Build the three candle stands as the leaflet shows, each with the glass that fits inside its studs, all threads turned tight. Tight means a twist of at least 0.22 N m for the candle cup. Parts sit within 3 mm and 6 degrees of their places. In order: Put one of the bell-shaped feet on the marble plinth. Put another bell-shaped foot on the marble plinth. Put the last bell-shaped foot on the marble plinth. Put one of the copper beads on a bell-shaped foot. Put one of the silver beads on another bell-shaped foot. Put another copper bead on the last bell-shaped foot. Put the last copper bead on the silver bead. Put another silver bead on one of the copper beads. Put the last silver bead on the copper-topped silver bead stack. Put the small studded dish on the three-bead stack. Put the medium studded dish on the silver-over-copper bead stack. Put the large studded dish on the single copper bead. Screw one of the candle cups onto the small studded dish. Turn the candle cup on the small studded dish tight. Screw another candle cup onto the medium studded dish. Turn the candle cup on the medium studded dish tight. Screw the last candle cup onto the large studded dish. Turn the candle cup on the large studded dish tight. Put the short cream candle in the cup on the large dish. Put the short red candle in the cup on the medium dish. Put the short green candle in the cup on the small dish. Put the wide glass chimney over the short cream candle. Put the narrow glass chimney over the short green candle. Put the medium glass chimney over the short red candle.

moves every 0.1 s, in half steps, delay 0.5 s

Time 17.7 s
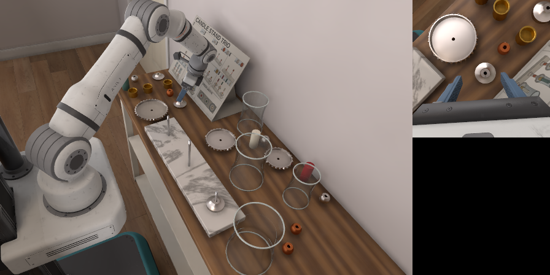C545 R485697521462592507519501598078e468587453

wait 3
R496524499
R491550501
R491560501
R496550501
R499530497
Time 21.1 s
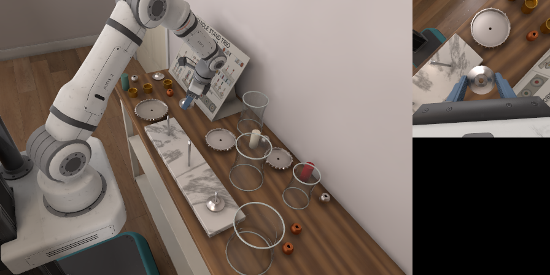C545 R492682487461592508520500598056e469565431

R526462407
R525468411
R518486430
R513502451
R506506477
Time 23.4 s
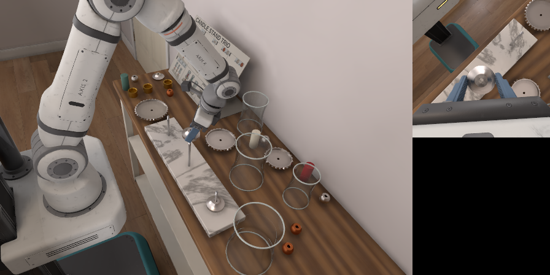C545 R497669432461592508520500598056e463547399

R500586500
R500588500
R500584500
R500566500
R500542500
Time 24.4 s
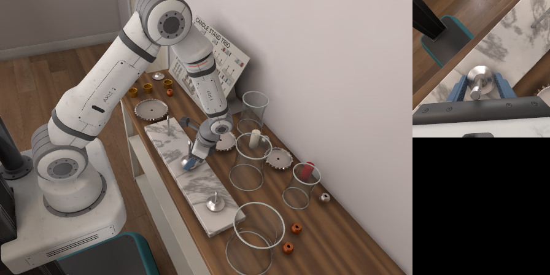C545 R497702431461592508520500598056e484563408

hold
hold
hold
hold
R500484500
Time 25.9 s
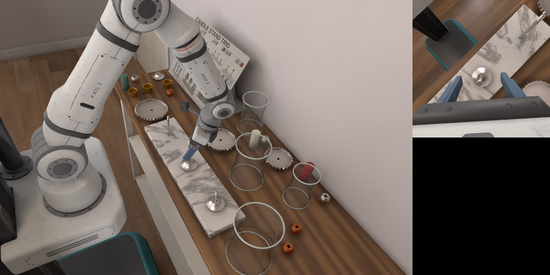C545 R497682431461592508520500598078e473553403

R468508603502508501500
R468514603502508501500
R468516603502510501500
R470518604502510501500
R470518604500510500500
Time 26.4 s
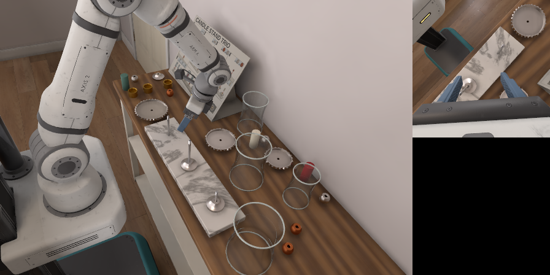C545 R491668449462592509525501597078e460547405

R470518604500512500500
R469518606503512499500
R470518604503512499500
R470518604502512501500
R470520604502512501500
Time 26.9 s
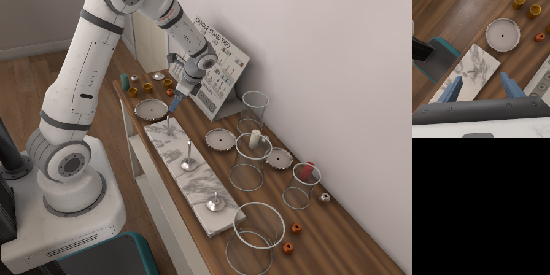C545 R482672477462592512532501595078e459552418

R470520604502510501500
R470518604502510501500
R470518604503512499500
R470518604501512498500
R470518604500510500500
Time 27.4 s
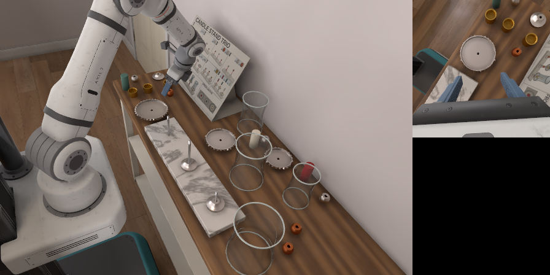C545 R474676504464592516542501591078e458560434

R472520605502510501500
R472520605502510501500
R471522602503510499500
R471526602503508499500
R472532598502508501500
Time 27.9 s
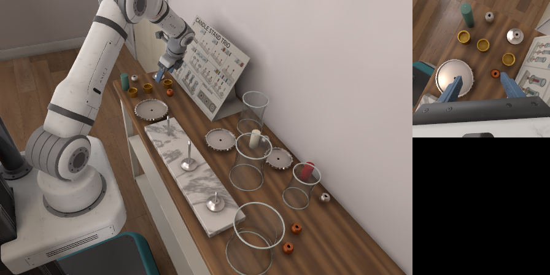C545 R465681532466592519551501586078e454572449

R473544595502508501500
R477552577502506501500
R487554549501504498500
R497540522
R499518508502502501500
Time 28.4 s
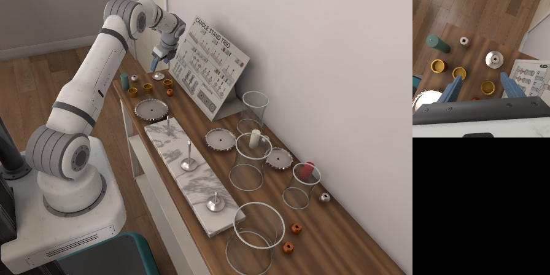C545 R457686559467592522557500582078e451591464

hold
hold
hold
R503526499
R504552499
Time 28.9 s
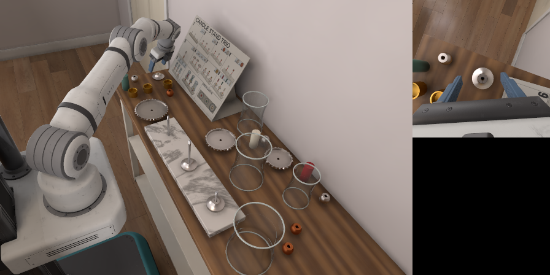C545 R453698573469592523560500580078e448615474

R504564499
R502552501
R500528500
R498510499
hold
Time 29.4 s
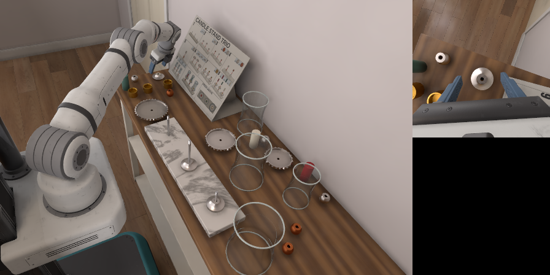C545 R453702573468592524561500579078e448616474

hold
R500498500500500500475
hold
hold
hold
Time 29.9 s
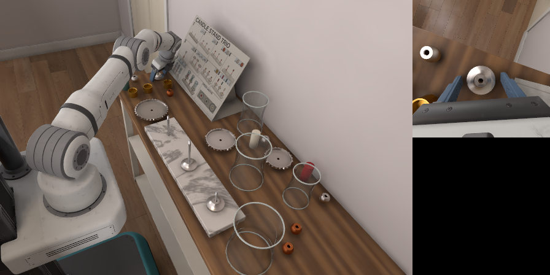C545 R453711573468592524561500579078e449624475

hold
hold
R500496500
R501472496500500500495
R504444489
R512424466
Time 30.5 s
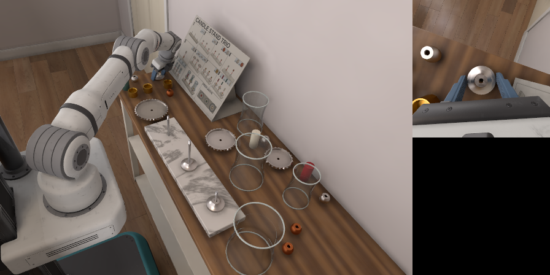C545 R453711573468592524561500579057e449624475

R518422443
R525428422
R527442410
R530456402
R530466400
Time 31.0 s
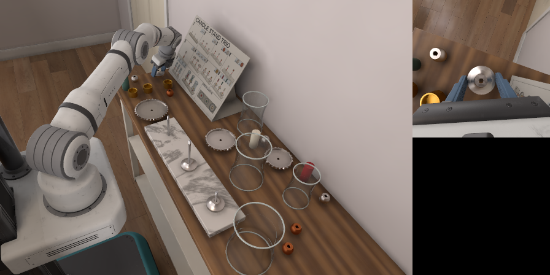C545 R454703572468592524561500579057e449618474

R534470397
R534472397
R532474397
R532474397
R534474397
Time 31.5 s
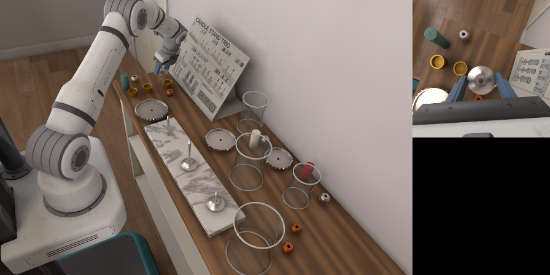C545 R461687549468592525561500579057e452587462

R534472397
R533474399
R533474399
R534474397
R534476397
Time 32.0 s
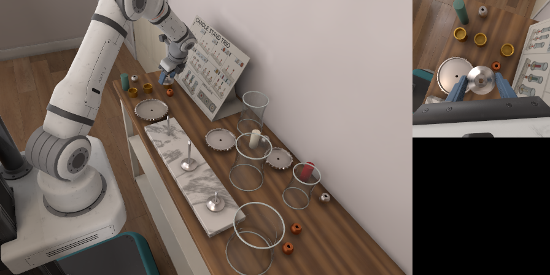C545 R470680522468592525561500579057e455568445

R534480397
R532486401
R526500420
R518512443
R510512472
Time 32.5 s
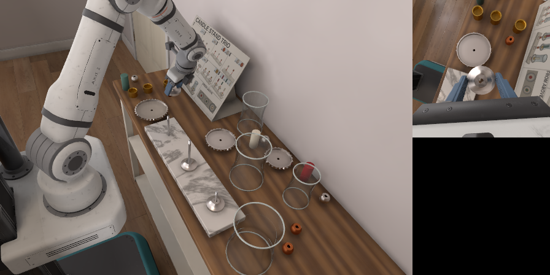C545 R479673495468592525561500579057e457556428

hold
hold
hold
R481502487
R462508476
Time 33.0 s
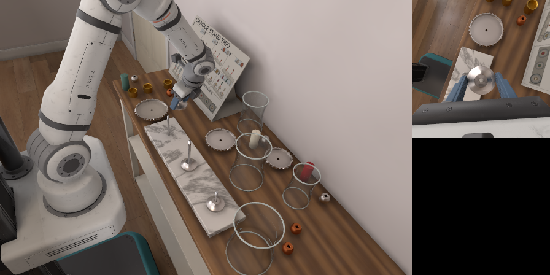C545 R486672474468592524561500579057e459550415

R452514473
R455518476
R474522484
R489524494
R498524499
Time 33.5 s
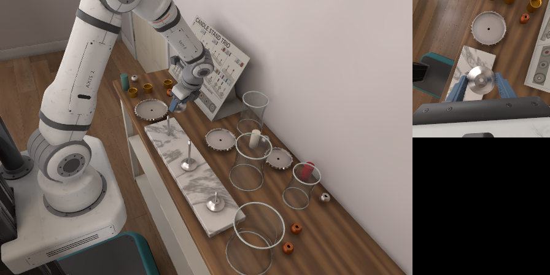C545 R483673472468592524561500579057e458550415

R500528500
R500548500
R502570501
R502584501
R500584500
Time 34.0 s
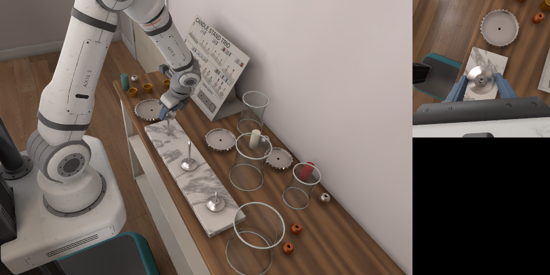C545 R476679468468592524561500579057e456549414

R500568500
R500546500
R501520498
hold
R500502500
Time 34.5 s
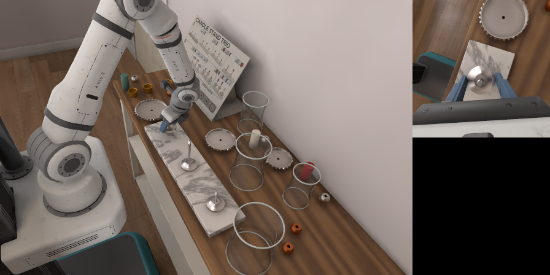C545 R476696468468592524561500579057e465557423

hold
R500502500501500498512
hold
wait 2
R498496499
R498476499
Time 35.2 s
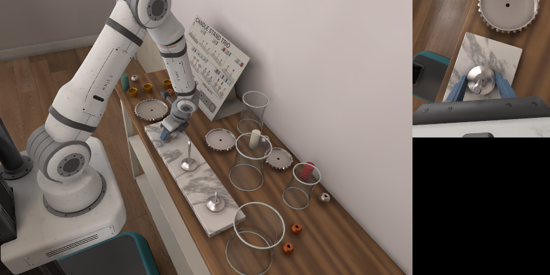C545 R476704468468592524561500579057e470564428

R500448500
R500422500
R499410502
R498418518498502499500
R497438539495504496500
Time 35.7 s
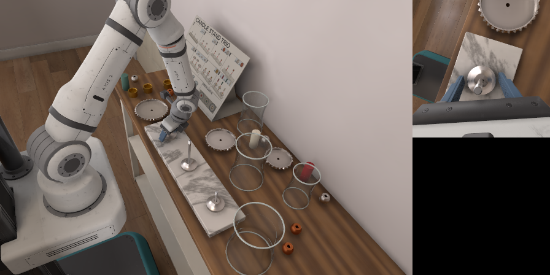C545 R476704468469592524561500579069e470564428

R495468568494504494500
R496488592493506491500
R495504600489510488500
R495512600489510488500
R495518600489510488500
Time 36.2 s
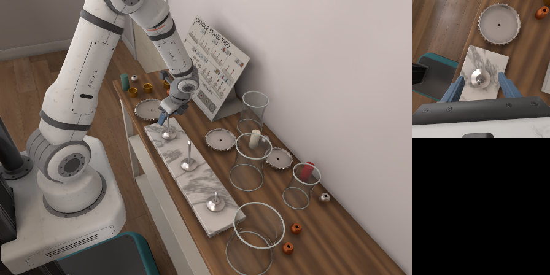C545 R476683470470592524562500579069e459552419

R495522598488512487500
R494522597488512485500
R494522597488512485500
R495522598489510488500
R496526596489510490500
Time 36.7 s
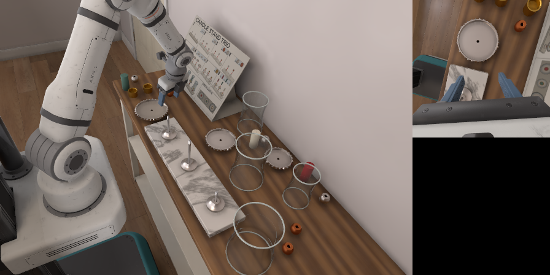C545 R474683495480597517567500574069e454555429

R495528594489510490500
R492532588491508490500
R493534568494506494500
R498532544
R499520521501502498500
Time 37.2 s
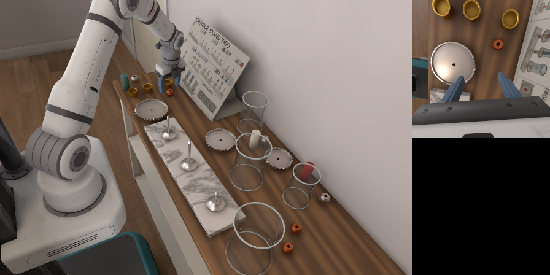C545 R473689521494600507574500567069e450569448

hold
hold
hold
R501526498500500500485
R499554497
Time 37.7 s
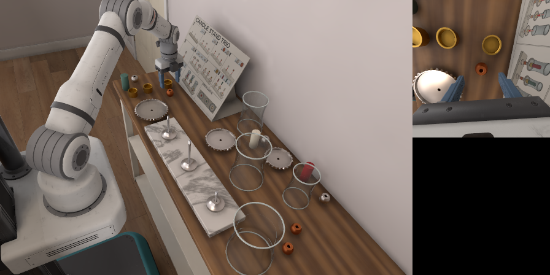C545 R471697539500600500578500563069e448588463

R500564500
R500552500
R500530500
hold
R500500500
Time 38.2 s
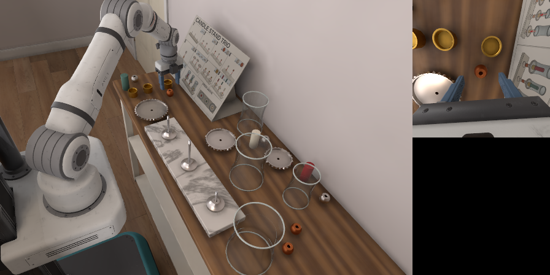C545 R471701539500600500578500562068e448590464

hold
R500500500500500500475
hold
hold
hold
hold
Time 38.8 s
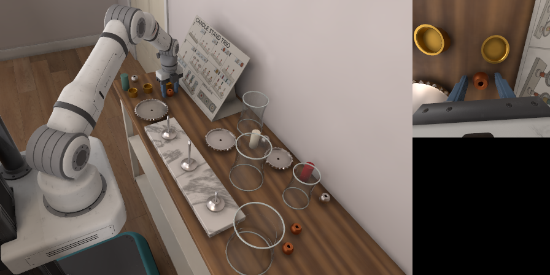C545 R471711539500600500578500562054e449596467

hold
R499494497
R499474496500500500497
R501450492500500500497
R503430473499500502497
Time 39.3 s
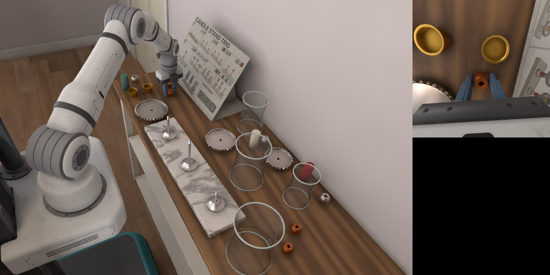C545 R471711539500600500578500562032e449597467

R504422453499500502497
R505426432500500500497
R503438418500500500497
R506450411500500500497
R507458407500500500497
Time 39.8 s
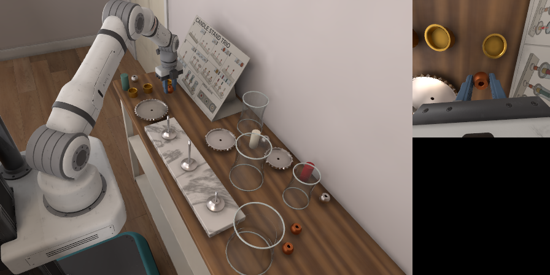C545 R471704538500600500578500562032e449593465

R506462405498500499497
R506466405498500499497
R506468405
R506468403497500501497
R506468403497500501497
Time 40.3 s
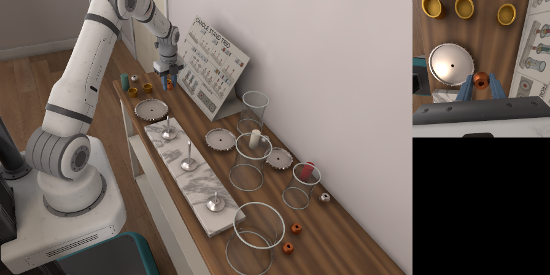C545 R473687518500600501578500562032e448571451

R506470403500500500497
R506474403500500500497
R507480407498500499497
R507494426498500499497
R503508450498500499497
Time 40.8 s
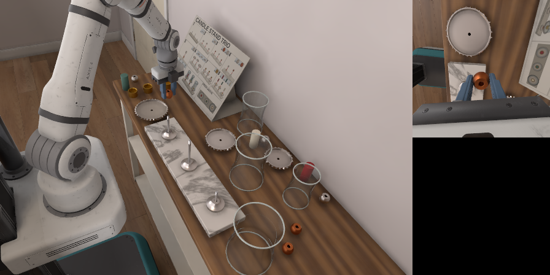C545 R475678492500600500578500562032e447555433

R500510475
R501504492499500502497
R500498500500500500497
hold
R499498502500500500497
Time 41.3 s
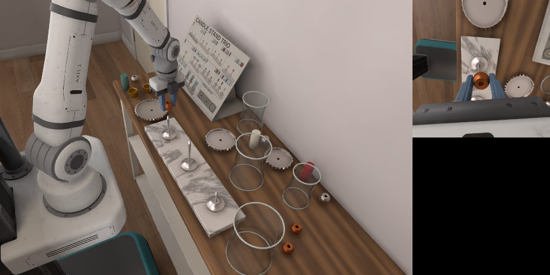C545 R477673469500600501578500562032e444546416

R500500500500500500497
R502502501
R499514502500500500497
R499526502500500500497
R500526500
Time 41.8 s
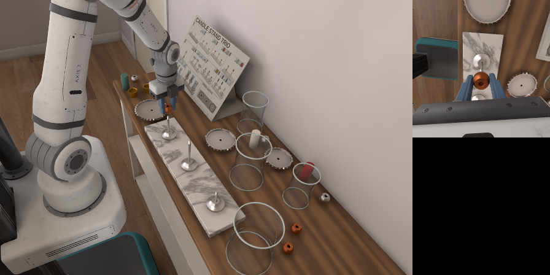C545 R476674467500600500578500562032e444545415

R500522500500500500497
R500532500500500500497
R500548500500500500497
R502566501500500500497
R500574500500500500497
